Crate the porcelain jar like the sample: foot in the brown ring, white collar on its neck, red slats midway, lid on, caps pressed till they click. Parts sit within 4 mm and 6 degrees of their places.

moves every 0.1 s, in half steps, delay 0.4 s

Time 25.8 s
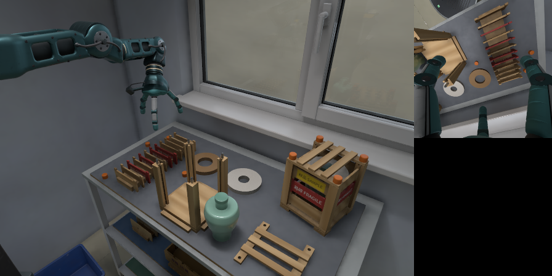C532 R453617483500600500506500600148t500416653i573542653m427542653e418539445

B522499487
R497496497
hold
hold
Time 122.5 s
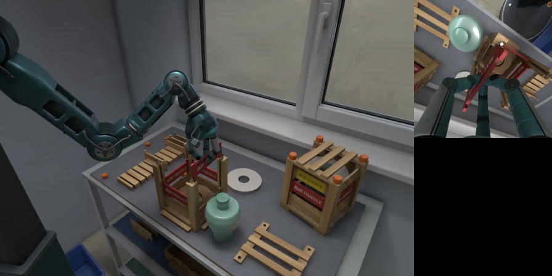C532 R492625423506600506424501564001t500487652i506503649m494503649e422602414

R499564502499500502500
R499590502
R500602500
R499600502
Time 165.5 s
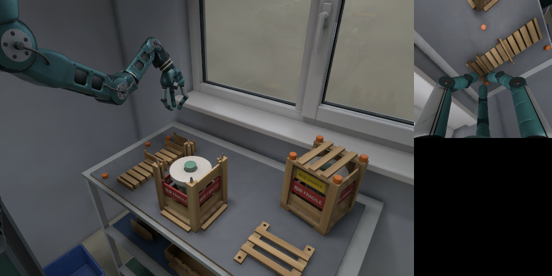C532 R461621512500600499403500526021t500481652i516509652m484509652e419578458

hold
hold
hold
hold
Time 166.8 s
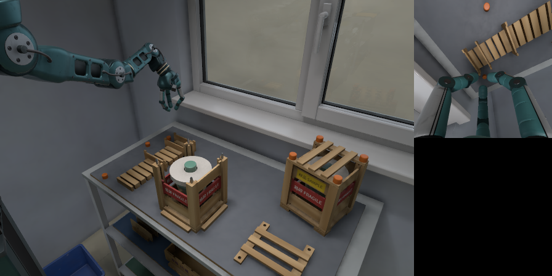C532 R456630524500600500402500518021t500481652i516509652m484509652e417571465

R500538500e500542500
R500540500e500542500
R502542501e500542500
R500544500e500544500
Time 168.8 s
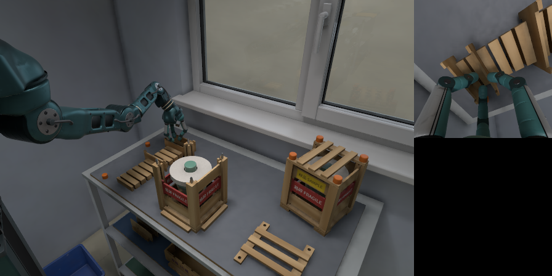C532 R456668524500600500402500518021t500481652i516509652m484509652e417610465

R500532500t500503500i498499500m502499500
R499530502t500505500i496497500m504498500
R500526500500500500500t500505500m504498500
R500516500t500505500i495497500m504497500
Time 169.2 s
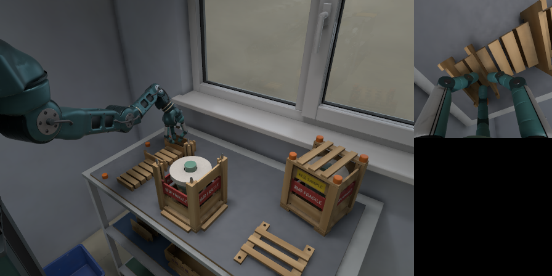C532 R456672524500600500401500517021t500481652i516509652m484509652e417610465

Rt500505500i496497500m504497500
Rt500505497i493496496m506496496
Rt500515491i479488485m519489486
Rt500521485i470483475m527485478
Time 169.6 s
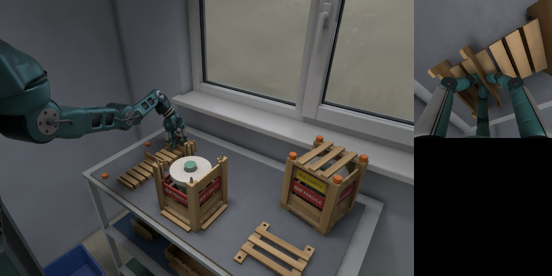C532 R456678524500600500401500517014t500485653i513508653m487508653e418608466

Rt500513492i476486483m517491489
Rt500509495i477487484m513493492
Rt500509495i475486482m514493491
Rt500510494m515493490
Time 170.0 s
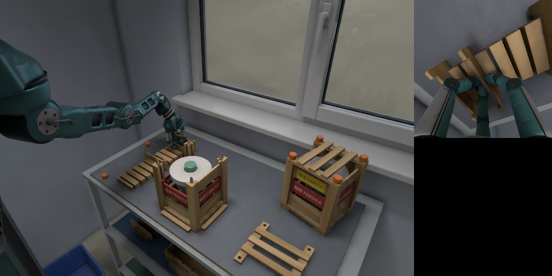C532 R456678524500600500401500517005t500491651i511507652m492505650e418607466

R500494500m515493491e500498500
R500482500t500510495m514494491e500486500
R500470500m514494492e500470500
R500458500t501509495m514494492e500462500
R500448500t501509495i476486482m514495492e499464498
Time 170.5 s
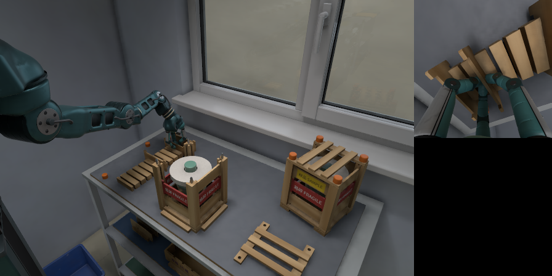C532 R456678524500600500401500517002t500493649i511507652m494504649e418607466

R499450498t500510494i479488486m514492490e499466498
R499452498e499462498
R501456498t500509494i480488486e500456500
R500456500i480489487m513492491e500454500
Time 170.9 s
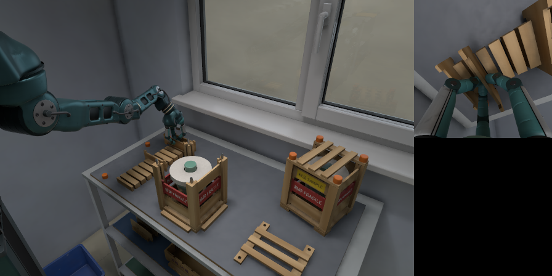C532 R456671524500600500401500517002t500493650i511507652m494504649e418602466

R500456500e500454500
R500456500e500454500
R500454500m514492490e500454500
R500454500t500510494i479488486e500454500
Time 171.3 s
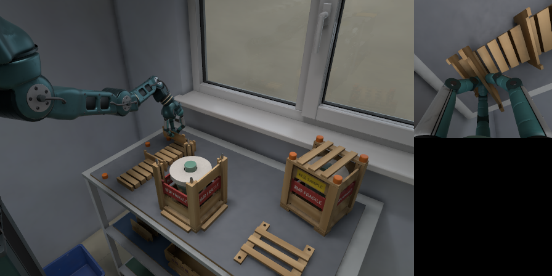C532 R456660524500600500401500517002t500493649i512507652m494504649e418592465

R500454500e500456500
R500458500e500456500
R500460500e500456500
R500458500e500458500
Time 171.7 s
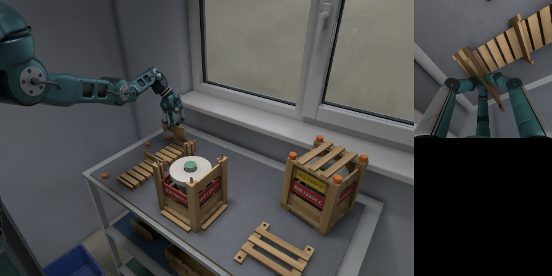C532 R456652524500600500401500517002t500493649i512507652m494504649e418585465

R500458500e500458500
R501464498e500456500
R501474498e501454502
R500486500e501470502
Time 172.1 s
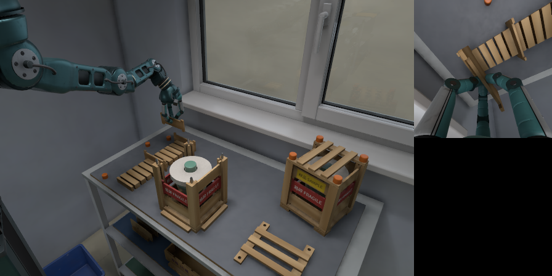C532 R456643524500600500401500517002t500493649i512507652m494504649e418576466

hold
hold
hold
hold
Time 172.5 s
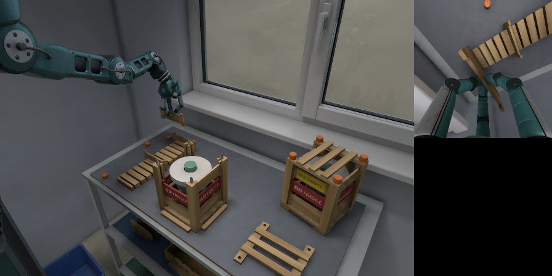C532 R456636524500600500401500517002t500493649i512507652m494504649e418566466

R508476486498500499500
R517454470
R531446444496502499500t500511493i477487484m516491488
R539448424t500513492i475485482m518489486
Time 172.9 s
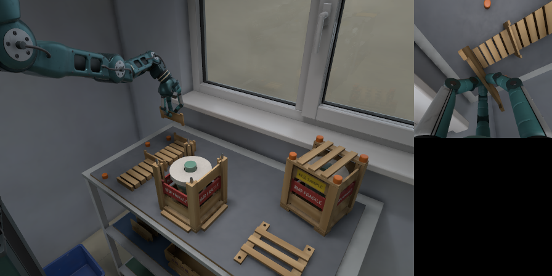C532 R456636524500600500401500517002t500493649i512507652m494504649e418565466

R546454407t500515490i472484479m521488484
R546462401498500499500t500516489i471483477m522487482
R546470399
R548474399496500499500
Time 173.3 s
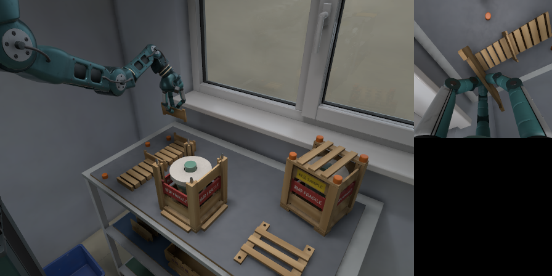C532 R461627517501600498402501518002t500493649i512507652m494504649e418574461

R548476399t500517489i470483476m523487481
R548478399496500499500i469482475m524486480
R548480399
R548482399496500499500
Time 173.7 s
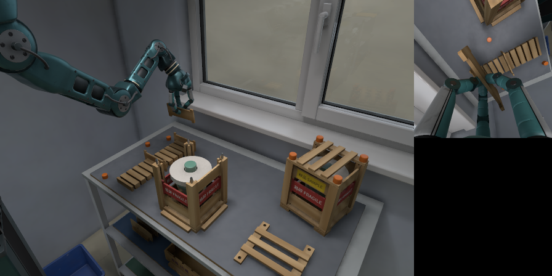C532 R470620497501600498402502518001t500494649i512507652m494503649e422586449

R546488399t500515490i472484478m521488483
R545492403497502497500t500510494i478487485m516491489
R537500415
R531508430t500512493i476486483m517490487
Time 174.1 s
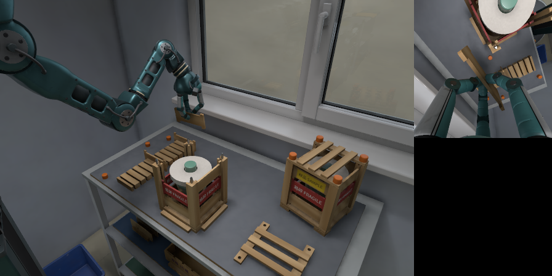C532 R480615476502600497402503518001t500494649i511507652m494503649e427593438

R521516450496498499500t500511493i477487484m516491488
R512518466t500511494m515491489
R506512485i478487485
hold
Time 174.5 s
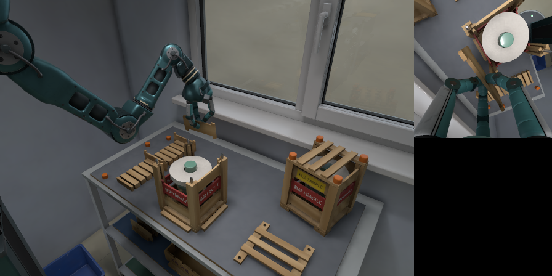C532 R489614457504600496402504518002t500493649i512507652m494504649e430597428

R500500500t500510494
Ri479488486m514492490
R500502500
R500516500499502502500t500509494
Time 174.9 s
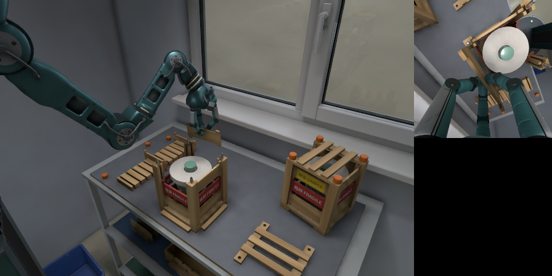C532 R492617451504600494402505518002t500493649i512507652m494504649e430599424

R500528500
R500534500499502502500
R500530500
R501526498
R501520498502500501500t500511494i478487485m515491489
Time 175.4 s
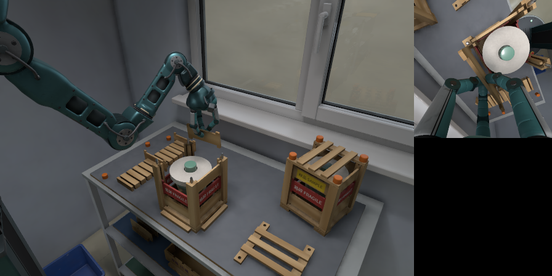C532 R492619451503600494402504518002t500493649i512507652m494504649e430599423

R501518498507500506500
R502518501510500509500
R502524499508500507500
R502534499506500502500
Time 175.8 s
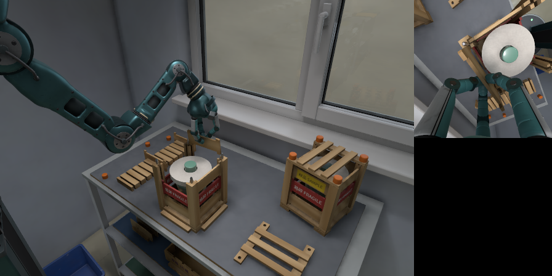C532 R492626451502600494402504519002t500493649i512507652m494504649e428601421

R501548498
R500558500503500497500t500510494i479488486m514492490
R502546501
R500530500t500509494
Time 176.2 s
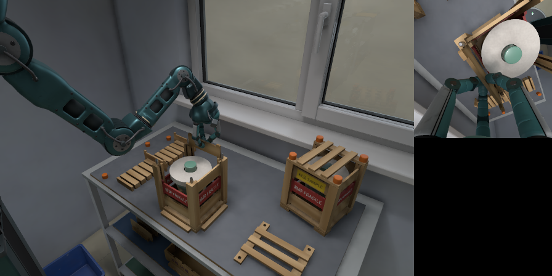C532 R492630451498600499402498519002t500493649i512507652m494504649e429601420

Rt500504497i485491490m508495494
R500504500t500494501i497498497m497502500
Rt500488503i505503500m489506503
Rt500487503i506503500m488507503
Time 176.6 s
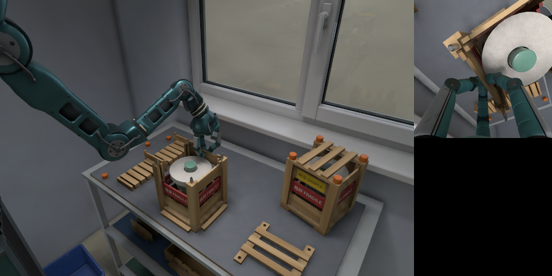C532 R492640451499600500402499519002t500493649i512507652m494503649e425604417

Rt500490503i506503501m489507504
Rt500497501i503502501m495503502
Rm499500500
hold
